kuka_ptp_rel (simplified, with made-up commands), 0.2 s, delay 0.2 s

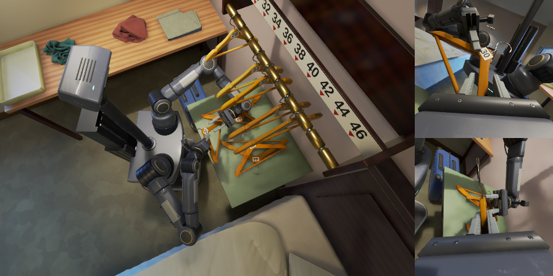R joints 50 79 105 140 86 -56 -33, 331 9 972, 29 81 -51, 65 22 73, 14. L joints 30 67 42 83 12 102 79, 366 85 931, -80 -60 0, -57 76 30, 42. Torso joints 453. Base. Camera 391 -331 1966, -5 32 -95, 100 3 -4

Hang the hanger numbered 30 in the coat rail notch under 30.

R: GRIP(0.0)
L: PTP_REL {A1 -0.42, A2 0.01, A3 0.02, A4 -2.36, A5 0.41, A6 2.01, A7 0.67}
L: GRIP(50.7)
